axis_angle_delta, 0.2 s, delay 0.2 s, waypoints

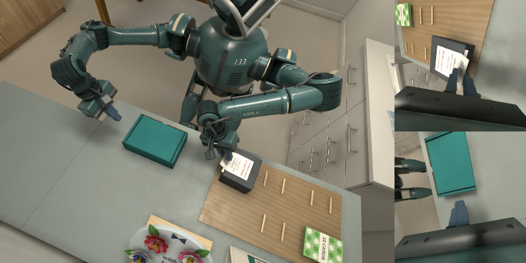R 479 -254 141, -8 34 -94, 100 0 -8, 0. L 442 138 104, 5 49 -87, -7 -87 -49, 13. Base. Camera 741 75 741, -47 -9 -88, -37 93 10

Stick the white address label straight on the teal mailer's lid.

right position: 0.0 0.1 0.0; gripper: 0.1
left position: 0.1 0.4 1.5; rotation: -0.83 -0.30 -0.47 0.5; gripper: 0.1
base: 0.0 0.1 0.0
